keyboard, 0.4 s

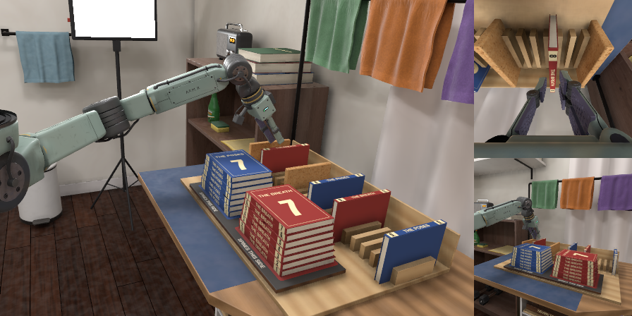R 136 363 1120, 51 82 25, -44 0 90, 23. Base. Camera 526, 2 36 93, 100 -5 0

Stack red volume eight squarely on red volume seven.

> d7 f11 w4
